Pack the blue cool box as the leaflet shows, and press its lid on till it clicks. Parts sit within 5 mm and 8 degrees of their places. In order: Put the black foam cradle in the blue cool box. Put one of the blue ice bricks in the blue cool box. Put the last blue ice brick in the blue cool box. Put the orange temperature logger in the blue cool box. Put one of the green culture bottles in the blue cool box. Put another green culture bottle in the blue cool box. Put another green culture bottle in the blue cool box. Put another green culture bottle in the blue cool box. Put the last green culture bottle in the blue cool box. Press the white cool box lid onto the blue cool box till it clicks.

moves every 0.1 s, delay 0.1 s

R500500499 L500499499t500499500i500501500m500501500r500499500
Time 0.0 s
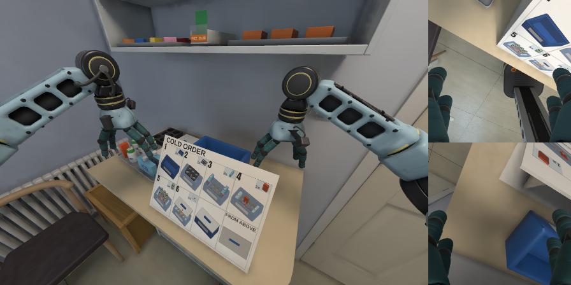C533 R545574331500600500400500502112t519434631i519566631m481566631r481434631e595552284 L433568335500600500600500498112t519566631i519434631m481434631r481566631e393546279 E501533

R504499496 L489503497500492500500t500495500i500505500m500505500r500495500e494498494
R510499493e510495492 L473509495500481500500r500495500e484496482
R517499489e516491486 L457515492500470500500t500495500i500505500m500505500r500495500e476494471
R522499485e520490481 L449518490500464500500t500495500i500505500m500505500r500495500e475499469
R526498483e522490478 L445519490500462500500t500496501i500506502m500506502r500494502e476507470
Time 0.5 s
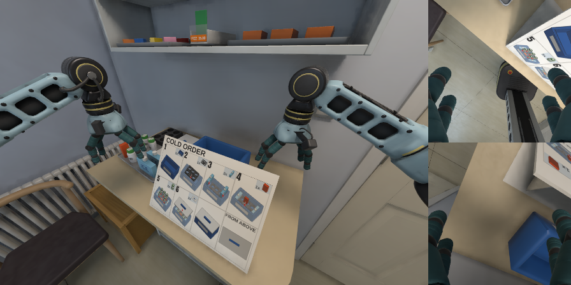C533 R548574329500600500400500502112t519434631i519566631m481566631r481434631e598550281 L423571334500600500598500522104t519560631i519440631m481440631r481560631e388545274 E501533

R529498482e523489475 L445519491500461500500t500485502i500523503m500523503r500477503e480511475
R531499481e523489472 L445520491500461501500t500494501i500509502m500509502r500491502
R532499479e522495472 L446520491500461501500t500487501i500520501m500520501r500480501
R529498475e521500473 L446519490500461501500t500508498i500489497m500489497r500511497
R523496470 L445519490500462501500
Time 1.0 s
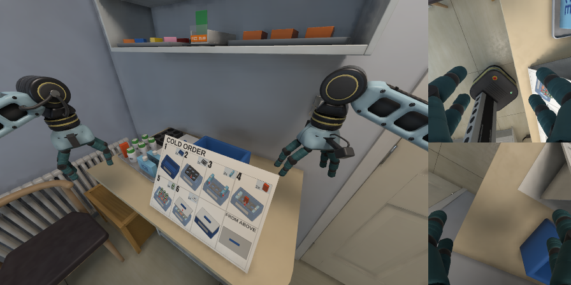C533 R561574321500600500400500502112t519434631i519566631m481566631r481434631e609546270 L399580331501600500568500573072t519546633i519458634m481458634r481542634e378549262 E501533

R514495466 L445519491500462501500
R506494465 L445520491500461501500
R499494466 L445520491500461501500
R495494468 L445520491500461501500
R494494471 L447518491500463501500
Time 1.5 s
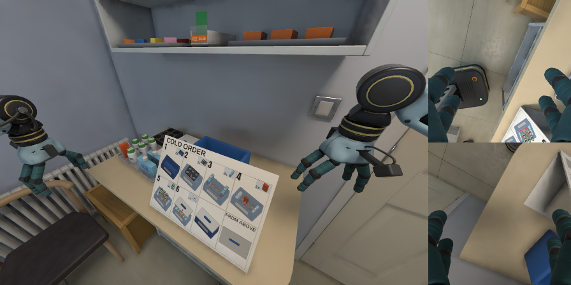C533 R566572307500600501400500502112t519434631i519566631m481566631r481434631e616548259 L374589327501600500515500599097t519557631i519444631m481444631r481557631e374554254 E501533

R494495475 L450517492500465501500
R496496482 L463512493500474501500
R498498490 L480507496500485502500
R500499495
L500499500501499501500
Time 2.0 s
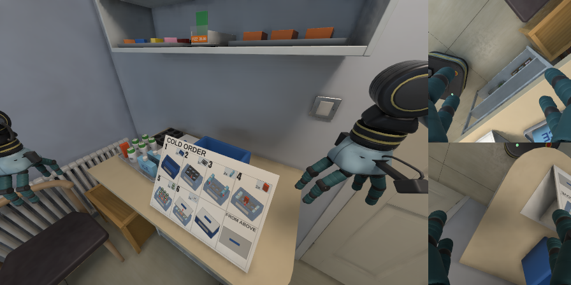C533 R564570299500600500400500502112t519434631i519566631m481566631r481434631e618548256 L358596324500600499475501597097t519557631i519443631m481443631r481557631e373556251 E501533

hold
hold
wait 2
L501498498
R501499498
hold
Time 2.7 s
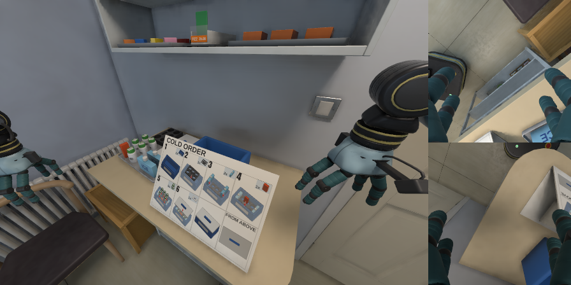C533 R564570299500600500400500502112t519434631i519566631m481566631r481434631e618548256 L357595325500600500474500597097t519557631i519443631m481443631r481557631e373556251 E501533

hold
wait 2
R501499499 L501500499
R501497499e499495500
R500493499e500491499 Le500493500
R500489499e500487500 Le500489499
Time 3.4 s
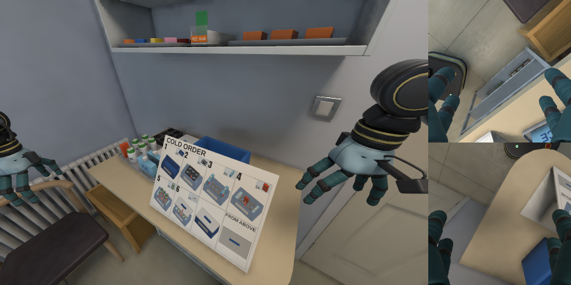C533 R564570299500600500400500502112t519434631i519566631m481566631r481434631e618548256 L358595324500600500474500597097t519557631i519443631m481443631r481557631e373557251 E501533

R501485499e500485500 L501500499500500500500e500487499
R501482499e500482500 Le499485499
R501479499e500480500 Le499483498
R501477498e500478501 Le499482498
R501476498e500476501 Le499481498
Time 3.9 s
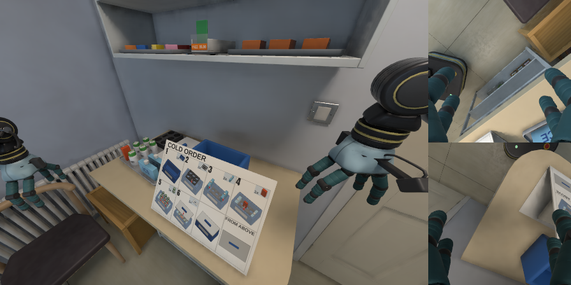C533 R564569299500600500400500502112t519434631i519566631m481566631r481434631e618547256 L358602324500600500475500597097t519557631i519443631m481443631r481557631e373557250 E501533

R501475498e500474500 Le499479499
R500474499e500474501 Le500478499
R500475499e500474501 Le500478500
R501476499e500476501 Le500479500
R501478499e500478500 L501498499e500481501
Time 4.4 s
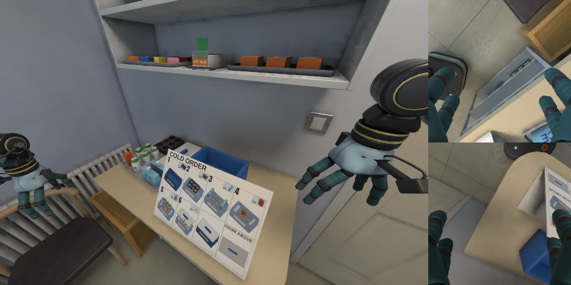C533 R564570299500600500400500502112t519434631i519566631m481566631r481434631e618548256 L358614324500600500475500597098t519557631i519443631m481443631r481557631e372560249 E501533

R501480499e500481500 Le500484501
R501483499e499484501 Le500486501
R501487499e500487501 Le500489501
R501491499e499490501
hold
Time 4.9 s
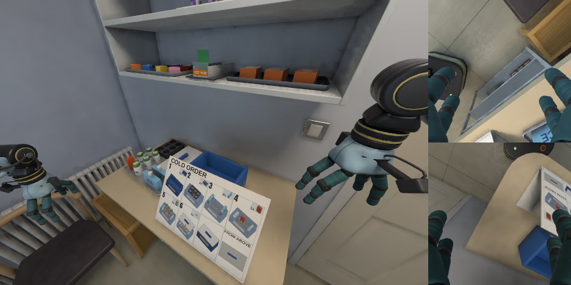C533 R564570299500600500400500502112t519434631i519566631m481566631r481434631e618548256 L358621325500600500475500597098t519557631i519443631m481443631r481557631e372561249 E501533

hold
hold
hold
B500501498
B501506492
B503514483
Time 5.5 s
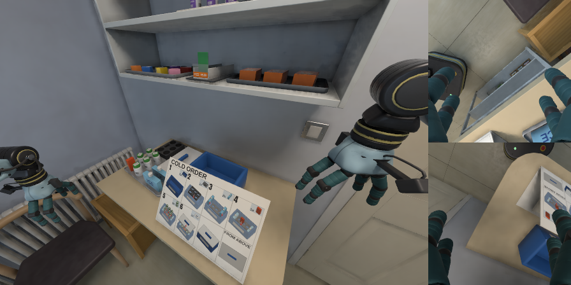C533 R564570299500600500400500502112t519434631i519566631m481566631r481434631e618547256 L358623324500600500474500597098t519557631i519443631m481443631r481557631e372561249 E501533

B505523474
B506530465
B508537456
L498500499 B510543448
B511548442
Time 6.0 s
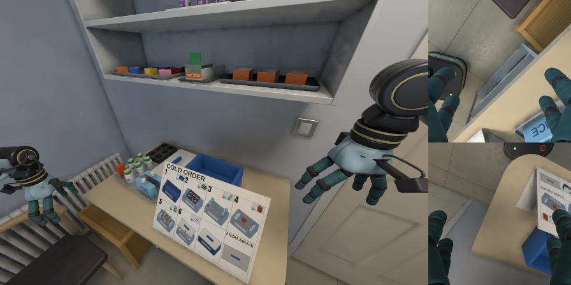C533 R564570299500600500400500502112t519434631i519566631m481566631r481434631e617547256 L358622325500600500474500597098t519557631i519443631m481443631r481557631e372561250 E501533

B512553436
B514557432
B515559428
B515561426
B516562425
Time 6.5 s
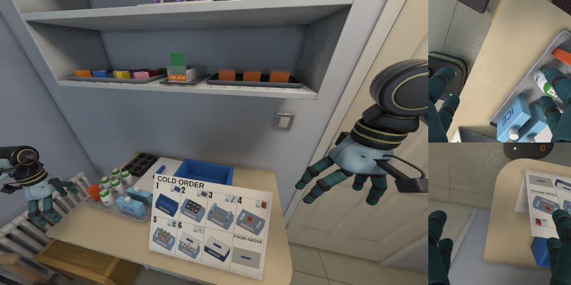C533 R564570299500600500400500502112t519434631i519566631m481566631r481434631e618548256 L358622325500600500474500597098t519557631i519443631m481443631r481557631e372561250 E501533

B516561426
L501499499 B515560427
R502500499 B514558430
B513554434
B512550440
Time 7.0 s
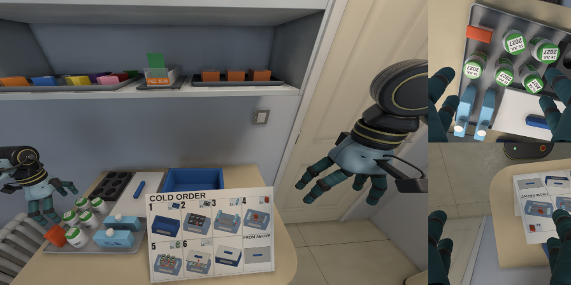C533 R564570299500600500400500502112t519434631i519566631m481566631r481434631e618548256 L358623325500600500475500597098t519557631i519443631m481443631r481557631e373561249 E501533

B510545446
B509539453
B507532461
B505525469
B504518478
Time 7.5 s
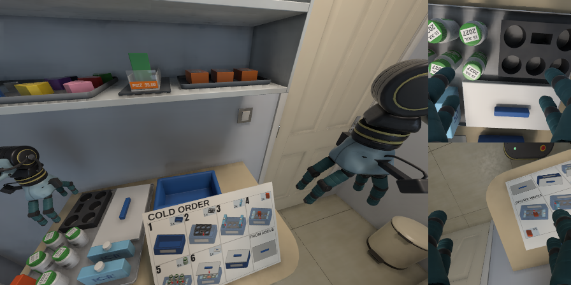C533 R564570299500600500400500502112t519434631i519566631m481566631r481434631e619548255 L358623324500600500475500597098t519557631i519443631m481443631r481557631e373561249 E501533

B502510488
hold
hold
hold
hold
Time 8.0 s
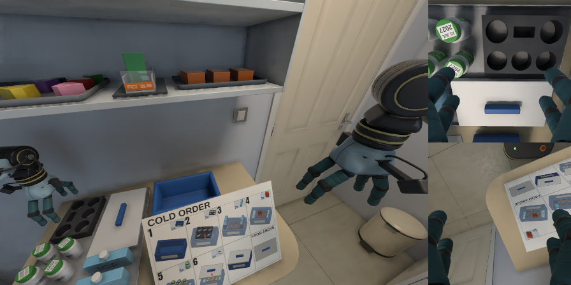C533 R564570299500600500400500502112t519434631i519566631m481566631r481434631e618548255 L358622324500600500475500597098t519557631i519443631m481443631r481557631e372561249 E501533

hold
E501501
E516507
E544520
E578535
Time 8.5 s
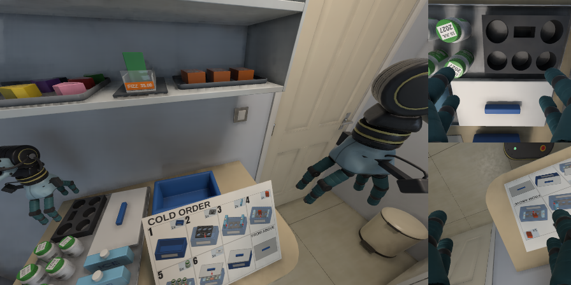C533 R565570298500600500400500504112t519434631i519566631m481566631r481434631e618547254 L359622326500600500476500597098t519557631i519443631m481443631r481557631e373561251 E502533

E606548
E621554
E620554
E601545
E567530
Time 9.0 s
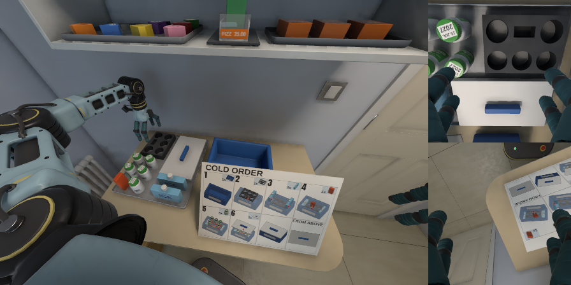C547 R592564255500600500415500553112t519434631i519566631m481566631r481434631e616542191 L429617384500600500528500596098t519557631i519443631m481443631r481557631e402555311 E533547

hold
hold
hold
hold
hold
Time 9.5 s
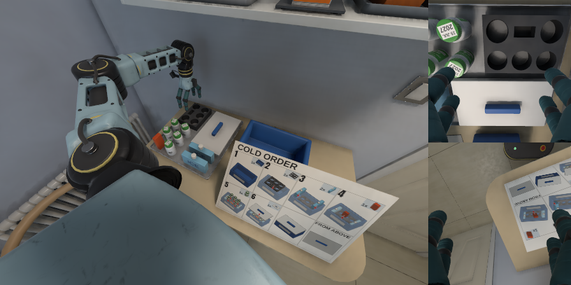C553 R596562234500600500430500571112t519434631i519566631m481566631r481434631e605539165 L467614396500600500549500587098t519557631i519443631m481443631r481557631e424553332 E546553

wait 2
B503501500
B509503500
B511504500
B507503500
hold
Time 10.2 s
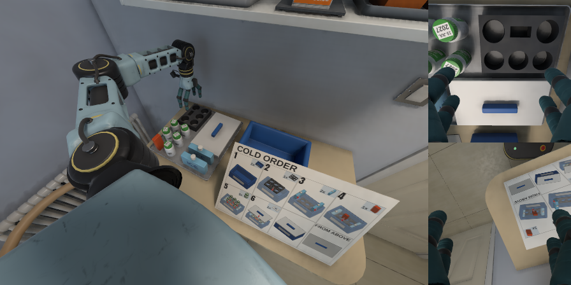C553 R596562234500600500430500572112t519434631i519566631m481566631r481434631e605539166 L467614397500600500549500587098t519557631i519443631m481443631r481557631e425553333 E546553

hold
hold
hold
hold
hold
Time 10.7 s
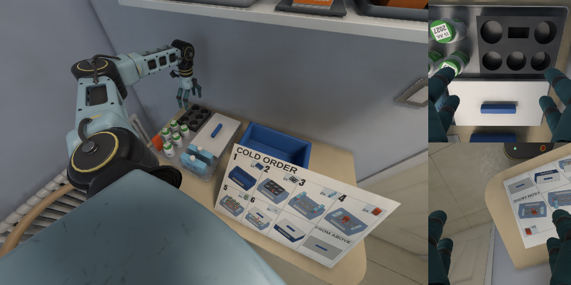C553 R596561234500600500430500572112t519434631i519566631m481566631r481434631e605539166 L467614396500600500549500587098t519557631i519443631m481443631r481557631e425553333 E546553

hold
hold
hold
L501514509
L503531521500499500500
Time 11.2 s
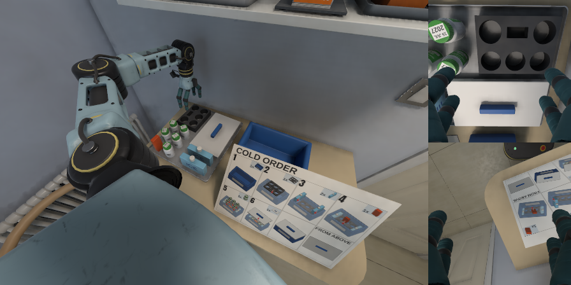C553 R596562234500600500430500572112t519434631i519566631m481566631r481434631e605539165 L467614396500600500549500587098t519557631i519443631m481443631r481557631e424553332 E546553

L505541528
L504539527
L502526517
L500512507
hold
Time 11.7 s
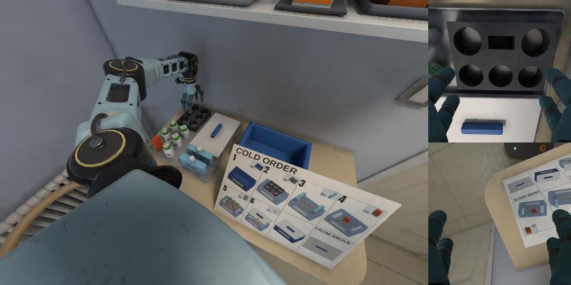C553 R596562234500600500430500572112t519434631i519566631m481566631r481434631e604539165 L468628406500600499549501587098t519557631i519443631m481443631r481557631e437556337 E546553

hold
hold
L500512499
L500524499501499500500
R500500499 L499534499
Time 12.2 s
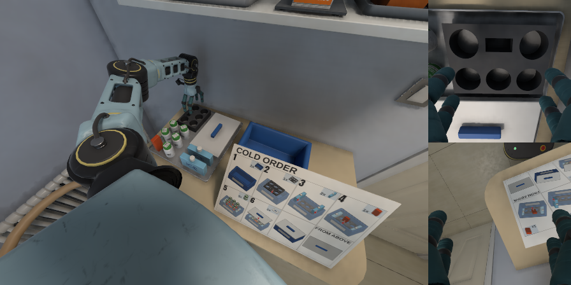C553 R596562234500600500430500572112t519434631i519566631m481566631r481434631e605539165 L468630407500600500549500587098t519557631i519443631m481443631r481557631e438557338 E546553

L500538499
L500537499
L500533499
L500526499
L499520498
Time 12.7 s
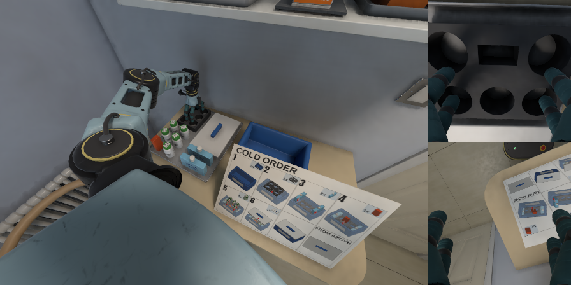C553 R596562234500600500430500572112t519434631i519566631m481566631r481434631e605539165 L468646407500600500548500588099t519557631i519442631m481443631r481557631e444564339 E546553

L499520499
Li500504503
Li500508504
Li500513506
Li500516507
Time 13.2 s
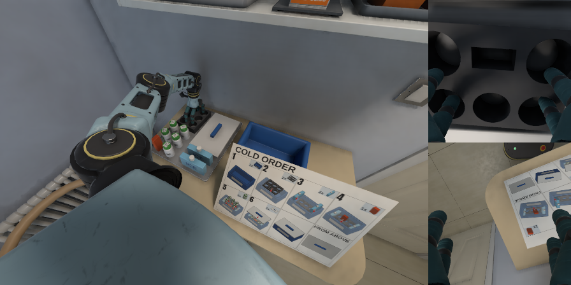C553 R596562234500600500430500572112t519434631i519566631m481566631r481434631e604539167 L468648407497600497548504588108t519556631i519432627m481443631r481556631e449567341 E546553

Li500519507r500502500
L497510501i500521507
L498506500i500522507r500502500
L499503499i500524507
L499500499i500524506
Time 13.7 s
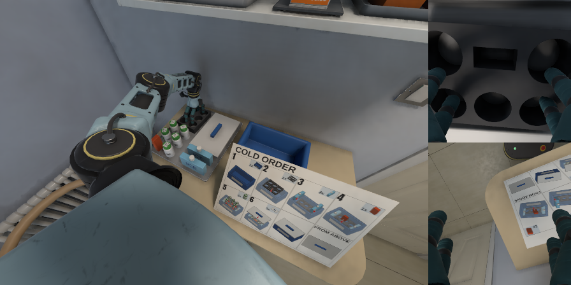C553 R596562234500600500430500572112t519434631i519566631m481566631r481434631e604539166 L468648407496600496548505588106t519557631i519435629m481443631r481557631e448566341 E546553

L500497500i500525505r500499500
L500493501i500524504r500499500
L500487502i500523503
L500480501
L499473500i500499500
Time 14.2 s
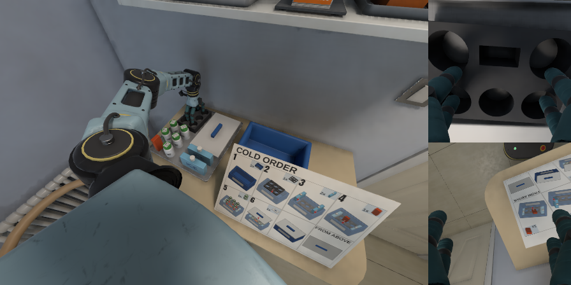C553 R596562234500600500430500572112t519434631i519566631m481566631r481434631e605539165 L469645405499600499548501588086t519557631i519455634m481443631r481557631e443563339 E546553

L499468498i500486498
L499466498i500484497
L500468498i500488497
L500478499
hold
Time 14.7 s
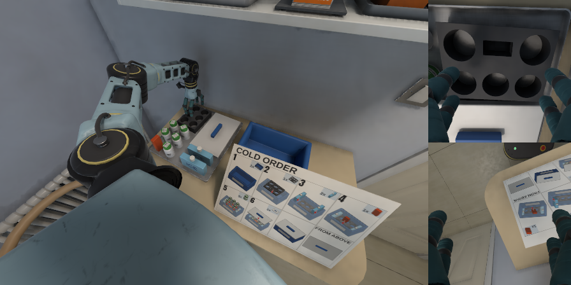C553 R596562234500600500430500572112t519434631i519566631m481566631r481434631e605539165 L469632406500600501548499588095t519557631i519446632m481443631r481557631e437558338 E546553

hold
Li500499500
hold
L500501498
L501512498500501500500
L501524498499502500500
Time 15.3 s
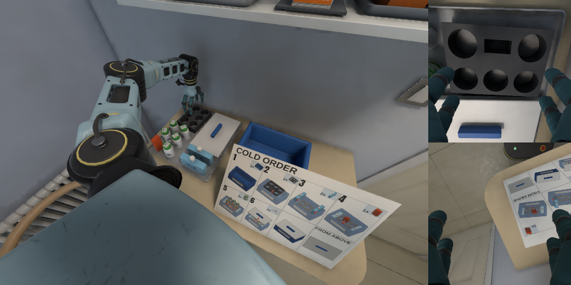C553 R596562234500600500430500572112t519434631i519566631m481566631r481434631e605539165 L469630406500600501548499588098t519557631i519443631m481443631r481557631e436557338 E546553

L501534498499503500500
L500538498e516512504
L500537498501502500500
L500533498501501500500
L499526498
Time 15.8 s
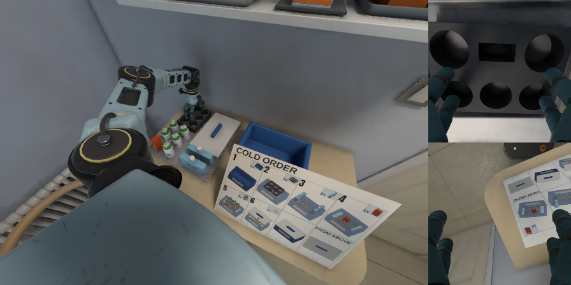C553 R596562234500600500430500572112t519434631i519566631m481566631r481434631e605539165 L469643405500600499551501586098t519557631i519443631m481443631r481557631e442561339 E546553

L500521498
L499521499
L499519500i500503502
Li500508504
Li500513506
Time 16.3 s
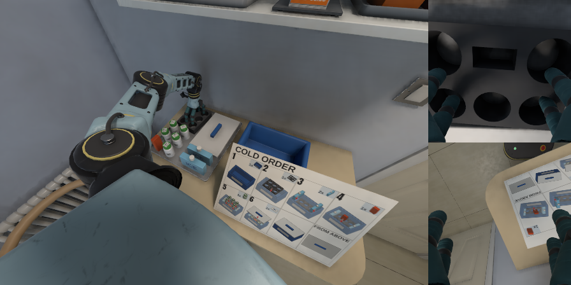C553 R596562234500600500430500572112t519434631i519566631m481566631r481434631e604539167 L469648406496600496551505586107t519557631i519434627m481443631r481556631e447565341 E546553

Li500517507r500502499
Li500519507
L498510501i500521507r500503499
L498507500i500523507
L499503500i500524507
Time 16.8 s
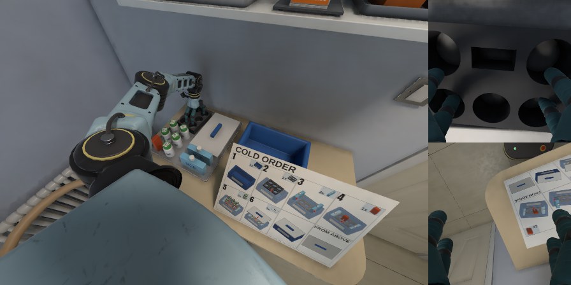C553 R596562234500600500430500572112t519434631i519566631m481566631r481434631e604539167 L469648405496600495551506586107t519557631i519433628m481443631r481556631e448565341 E546553

L500501499i500525507r500501500
L500497500i500526506r500499500
L501493501i500526505
L501487502i500525504
L501481501
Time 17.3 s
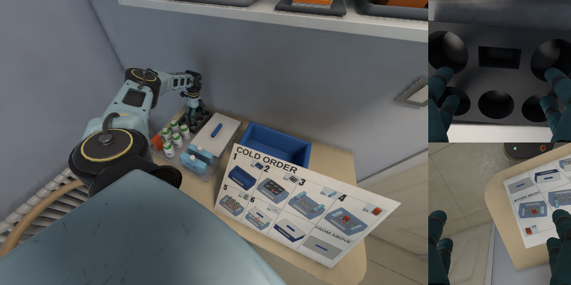C553 R596561234500600500430500572112t519434631i519566631m481566631r481434631e605539166 L470646404498600498551503586097t519557631i519444632m481443631r481557631e444563340 E546553

L499473500i500505500
L499467498i500487497
L499465498i500483497
L500468498i500485497
L500478499
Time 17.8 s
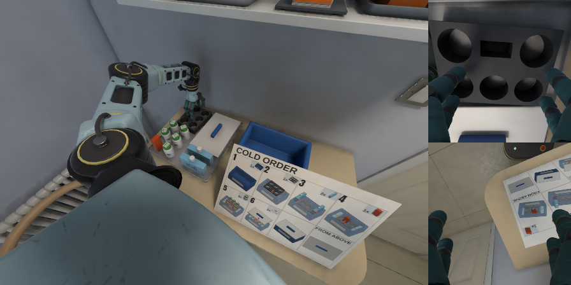C553 R596561234500600500430500572112t519434631i519566631m481566631r481434631e605539165 L470635404500600500551500586090t519557631i519451633m481443631r481557631e437558338 E546553

hold
hold
hold
hold
L499512498500501500500
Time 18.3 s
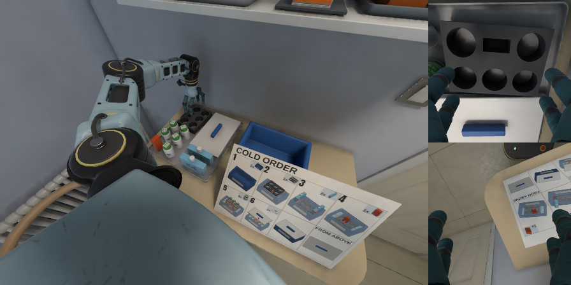C553 R596561234500600500430500572112t519434631i519566631m481566631r481434631e605539165 L470629404500600500551500586098t519557631i519443631m481443631r481557631e436556337 E546553

L499525497500503500500
L499536497500504500500
L500538497
L499537498501502500500
L500532498
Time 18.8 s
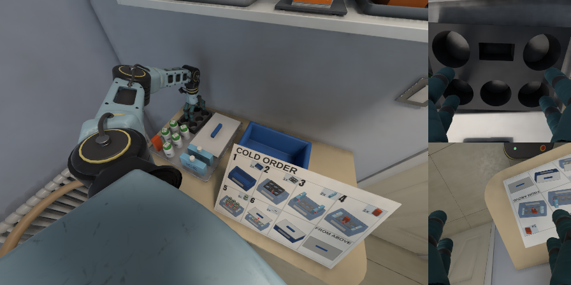C553 R596561234500600500430500572112t519434631i519566631m481566631r481434631e605539165 L469642403500600499554501584098t519557631i519443631m481443631r481557631e439560338 E546553

L499525498
L500519498
hold
L500505499
hold
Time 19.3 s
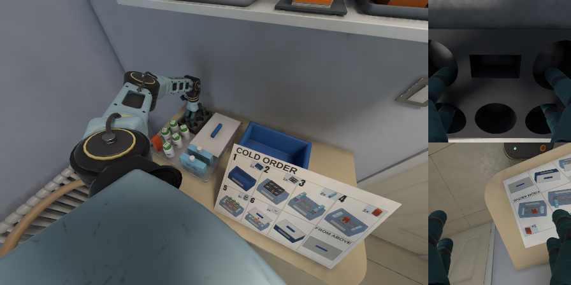C553 R596561234500600500430500572112t519434631i519566631m481566631r481434631e605539165 L469651403500600500555500584098t519557631i519443631m481443631r481557631e442565339 E546553

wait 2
Lt500494500i500506500m500506500r500493500
Lt500488500i500512500m500512500r500487500
Lt500488500i500512500m500512500r500487500
Lt500488500i500511500m500512500r500488500
Lt500499500i500499500m500499500r500499500
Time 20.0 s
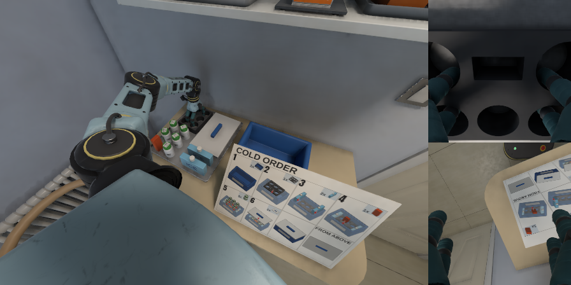C553 R596561234500600500430500572112t519434631i519566631m481566631r481434631e605539165 L469652403500600500555500584079t519547631i519452631m481452631r481547631e443565339 E546553

Lt500491500i500514500m500514500r500485500
Lt500482499i500529497m500530497r500471497
Lt500474496i500541492m500542492r500460492
L500497498i500539493
L500489498t499476497m500538493
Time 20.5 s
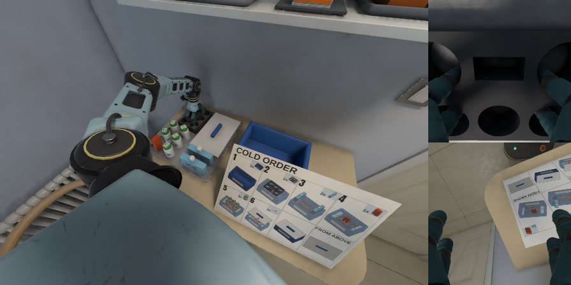C553 R596561234500600500430500572112t519434631i519566631m481566631r481434631e605539165 L469652403500600500555500584070t520542631i519456631m481456631r481543631e443565339 E546553

L500479498
L502464497
L505452495500499500500
L510442491499493501500e486477498
L516439486499485501500
